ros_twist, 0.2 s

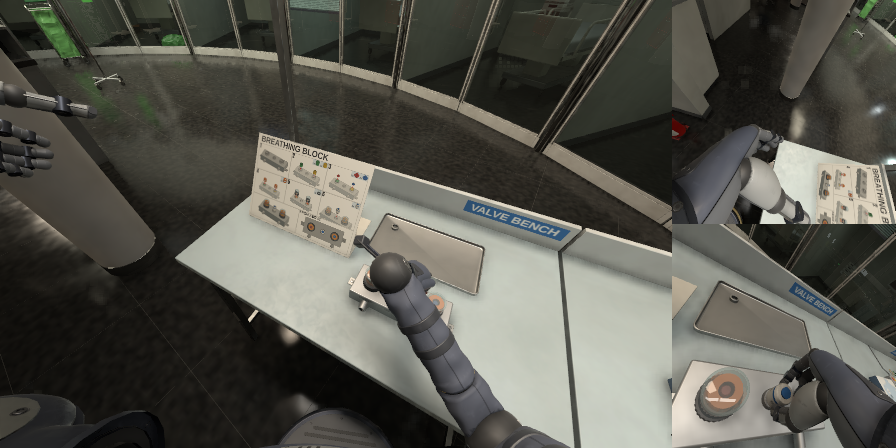R 458 -124 85, 0 0 -100, 68 -73 1, 16, tips 14 25 125, 15 66 126, 7 45 63, -10 43 56, -22 42 51. L 393 410 508, 71 -27 -65, 6 -90 43, 96, tips 15 12 123, 21 -106 124, 4 -106 125, -13 -107 122, -28 -104 102. Base. Camera 129 11 659, 68 8 -73, 12 -99 0

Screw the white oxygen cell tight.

right_twist: {linear: {x: 0.000, y: 0.000, z: 0.000}, angular: {x: 0.00, y: 0.00, z: 0.00}}
right_gripper: {position: 0.018}
right_thumb: {thumb_x: 0.003, thumb_y: -0.014, thumb_z: 0.002}
right_index: {index_x: 0.000, index_y: 0.014, index_z: 0.002}
right_middle: {middle_x: 0.000, middle_y: 0.000, middle_z: 0.000}
right_ring: {ring_x: 0.000, ring_y: 0.000, ring_z: 0.000}
right_little: {little_x: 0.000, little_y: 0.000, little_z: 0.000}
left_twist: {linear: {x: 0.000, y: 0.000, z: 0.000}, angular: {x: 0.00, y: 0.00, z: 0.00}}
left_gripper: {position: 0.096}
left_thumb: {thumb_x: 0.000, thumb_y: 0.000, thumb_z: 0.000}
left_index: {index_x: 0.000, index_y: 0.000, index_z: 0.000}
left_middle: {middle_x: 0.000, middle_y: 0.000, middle_z: 0.000}
left_ring: {ring_x: 0.000, ring_y: 0.000, ring_z: 0.000}
left_little: {little_x: 0.000, little_y: 0.000, little_z: 0.000}
cmd_vel: {linear: {x: 0.000, y: 0.000}, angular: {z: 0.00}}
